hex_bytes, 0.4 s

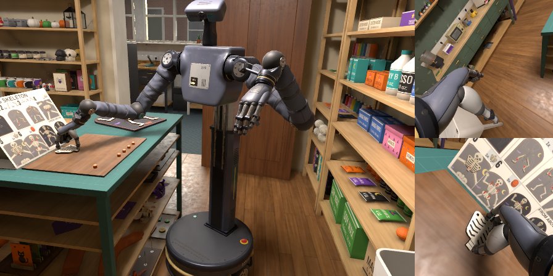R -644 500 1297, 0 100 0, -100 0 -8, 48, tips 15 4 125, 15 90 125, 6 44 71, -10 40 63, -21 39 57. L 136 256 896, 0 100 0, 64 0 77, 96, tips 15 12 123, 21 -106 124, 4 -106 125, -13 -107 122, -28 -104 102. Base. Camera 1382, 1 32 95, 100 -3 0

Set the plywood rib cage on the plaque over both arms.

7947BA6C6800800800A827FF80D7FC8037F08028008027C58027FE7CB8028017DF800800800800800800000800800800800800800800800800800800800800800800800800800
